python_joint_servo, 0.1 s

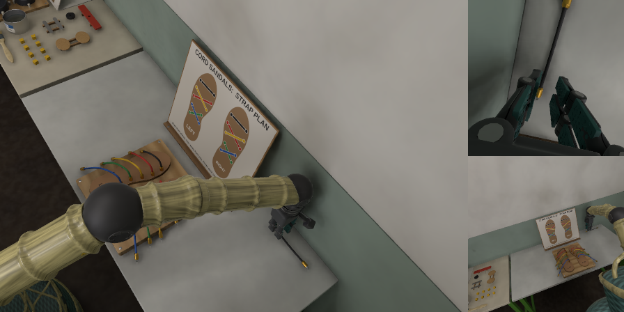R joints 124 10 -5 60 -1 -64 77, 950 -399 54, -1 1 -100, -100 -4 1, 25. Torso joints 515. Base. Camera 457 -715 1206, 37 43 -82, 83 -55 8
arm.servo_j([2.162, 0.177, -0.091, 1.046, -0.019, -1.113, 1.340])
arm.gripper.move(0.025)
torso.move(0.515)
base.move(0.000, 0.000, 0.000)

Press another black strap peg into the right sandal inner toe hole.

arm.servo_j([2.166, 0.176, -0.090, 1.055, -0.021, -1.102, 1.338])
base.move(0.000, 0.000, 0.001)
